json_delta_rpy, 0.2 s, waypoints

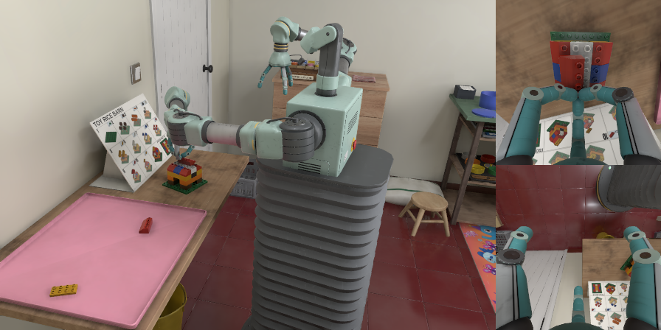R 327 -428 331, 0 0 -100, 35 94 0, 142, tips 0 -82 147, 71 41 147, -71 41 147. L 575 -26 106, 0 0 -100, -36 93 1, 4, tips 0 9 134, 9 -5 133, -9 -5 134. Base. Camera -251 1230 777, 36 -83 -42, -91 -41 3

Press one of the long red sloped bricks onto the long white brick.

{"right": {"position": {"x": 0.1, "y": 0.0, "z": -0.1}, "rotation": {"roll": 0.0, "pitch": 0.1, "yaw": 0.0}}, "left": {"position": {"x": 0.2, "y": -0.1, "z": -0.6}, "grip": 0.07, "thumb": {"thumb_x": 0.0, "thumb_y": 4.1, "thumb_z": -0.1}, "index": {"index_x": 3.5, "index_y": -2.0, "index_z": 0.0}, "middle": {"middle_x": -3.5, "middle_y": -2.0, "middle_z": 0.0}}, "base": {"forward": 0.0, "left": 0.1, "turn_left": 0.0}}
